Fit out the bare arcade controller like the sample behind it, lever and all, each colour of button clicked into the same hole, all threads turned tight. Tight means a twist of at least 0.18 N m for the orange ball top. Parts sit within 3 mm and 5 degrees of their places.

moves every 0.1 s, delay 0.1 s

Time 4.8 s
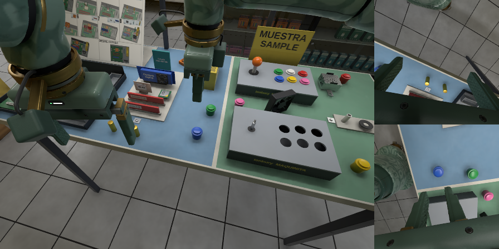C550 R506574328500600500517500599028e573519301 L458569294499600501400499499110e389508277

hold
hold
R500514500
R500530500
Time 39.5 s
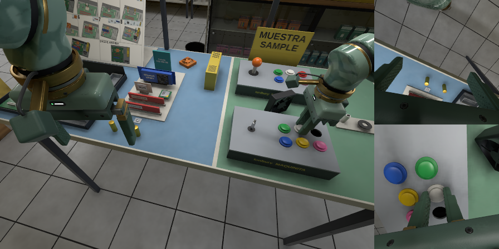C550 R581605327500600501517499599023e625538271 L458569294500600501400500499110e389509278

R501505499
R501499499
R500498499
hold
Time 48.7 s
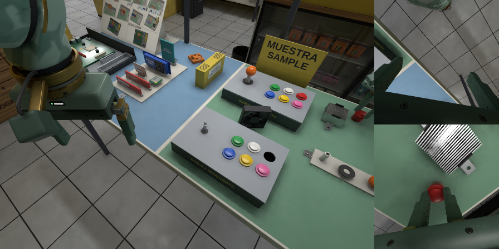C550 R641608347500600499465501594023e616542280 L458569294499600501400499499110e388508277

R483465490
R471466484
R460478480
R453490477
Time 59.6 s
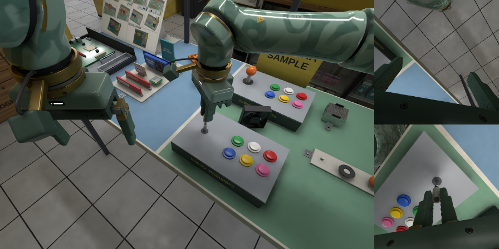C550 R512591326500600500466500594013e580533302 L458569294499600501400499499110e389508277

R500510499
R500510500
R500512500
R500515499
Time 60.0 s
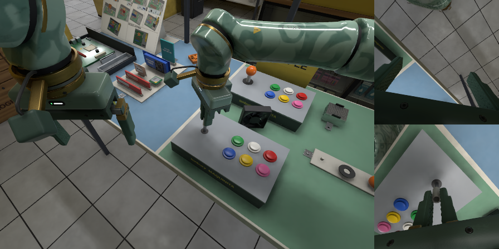C550 R512596326500600500466500594013e580536302 L458569294499600501400499499110e389508277

R500514499
R500510500
R500505500
hold
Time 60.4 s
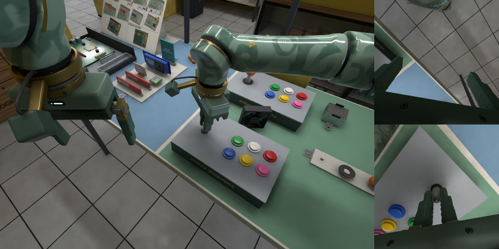C550 R512601325500600500466500594013e580539302 L458569294499600501400499499110e389508277

hold
R500499499500500500517
hold
hold
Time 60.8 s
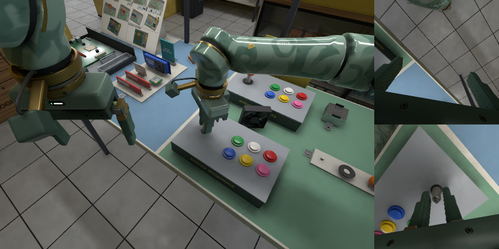C550 R512602325500600500466500594030e580539302 L458569294499600501400499499110e389508277

R501500500
R501498500
R500487499
R502475498500500500520
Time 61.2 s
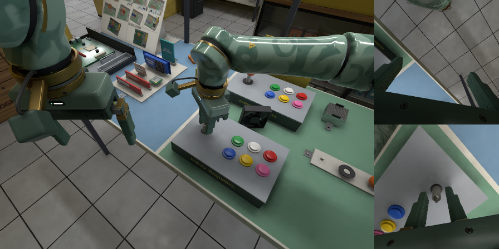C550 R512599325500600500466500594030e580537302 L458569294499600501400499499110e388508277

R517476494
R533484490
R545494487
R550502485e546504478
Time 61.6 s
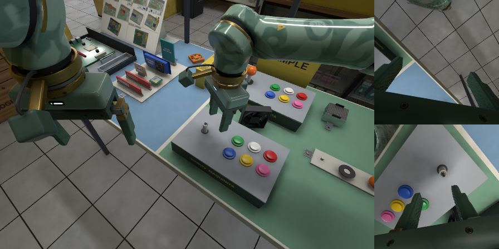C550 R524592322500600500466500594050e592532297 L458569294500600501400500499110e388508277

R551506484
R552507484
R552508484500500499500
R553507485
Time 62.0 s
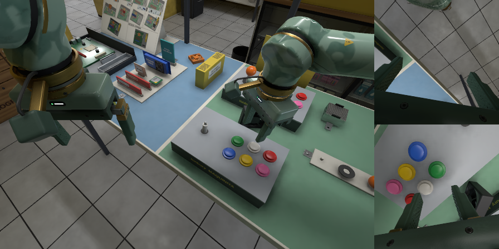C550 R547595315500600500466500594050e612535284 L458569294500600501400500499110e388509277

R553507484
R552507484
R552508484
R552509485
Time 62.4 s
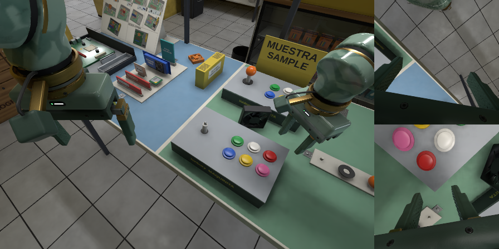C550 R570598309500600500466500594050e627536266 L458569294500600501400500499110e388509277

R552510485
R551511484
R550511485
R548511486
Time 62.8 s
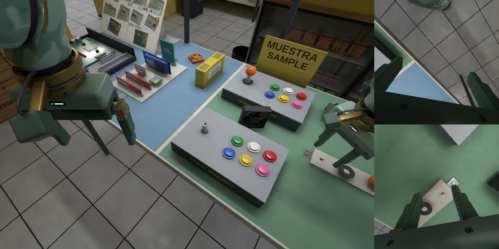C550 R592603302500600500466500594050e636539245 L458569294500600501400500499110e388509277

R537509489
R525506492
R513502496
R504500499
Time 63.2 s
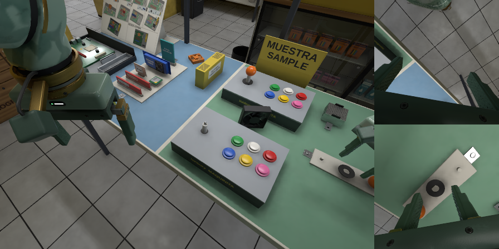C550 R604606299500600500466500594050e637540236 L458569294499600501400499499110e388509277

hold
hold
hold
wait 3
R500510499
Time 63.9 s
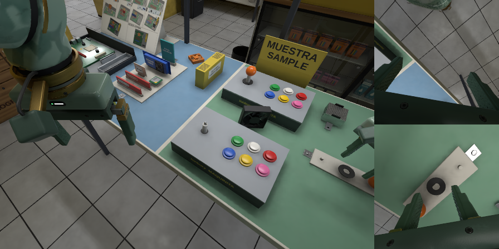C550 R604606299500600500466500594050e637540236 L458569294499600501400499499110e388509277

R500520499
R501520500
R501515500
R500508499
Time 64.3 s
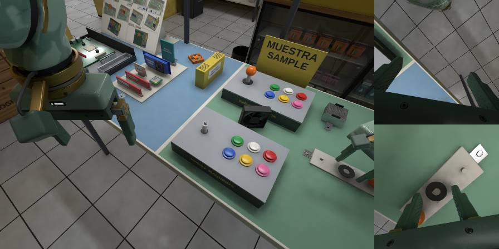C550 R604613299500600499466501594050e637541237 L458569294499600501400499499110e388509277

R500502499501500500500
hold
hold
R500500500500500500475
